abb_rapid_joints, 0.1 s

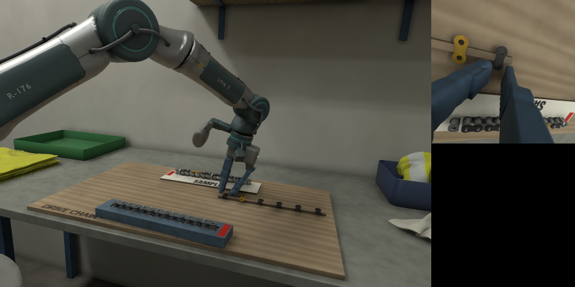R joints 43 50 68 12 70 -39, 543 -410 33, 3 24 -97, 15 96 24, 18. Torso joints 64. Base. Camera -247 -481 345, 97 13 -22, 14 -99 5
MoveAbsJ [43.0,50.1,68.2,12.2,69.9,-38.9], vmax, fine, tool0;
g_MoveTo 18.1;
Set_torso [64.2];
Set_base [0.0,0.0,0.0];

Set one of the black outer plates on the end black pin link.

MoveAbsJ [43.0,50.6,68.5,12.3,69.1,-39.1], vmax, fine, tool0;
